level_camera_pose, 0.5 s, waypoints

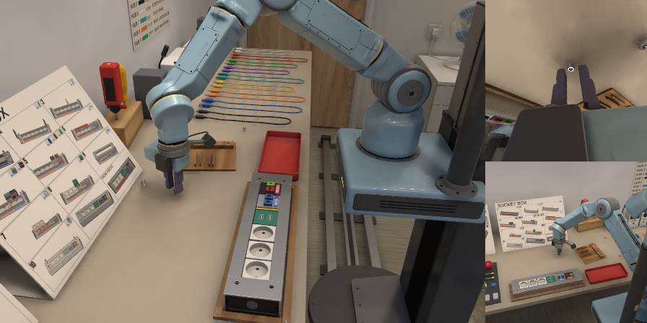R -143 527 805, 0 100 0, -80 0 60, 18. Base. Camera 1405, 0 50 87, 100 -1 0
R464632451500600500420500560018 B500500500

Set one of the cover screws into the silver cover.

R464633452500600500420500560018
